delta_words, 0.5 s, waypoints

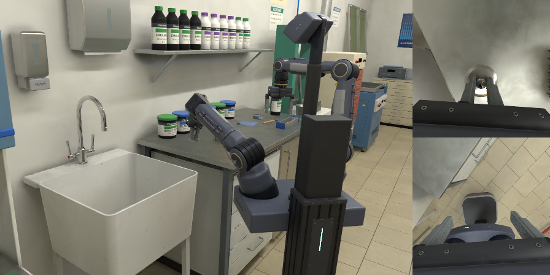R 372 335 1682, 0 100 0, 99 0 17, 110. L -53 537 1886, -11 97 23, 89 0 45, 19. Camera 1490, 1 28 96, 100 -3 0

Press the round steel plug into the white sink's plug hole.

R right 0 tipaway 0 L left 132 up 2 near 148 ccw 14 close 19
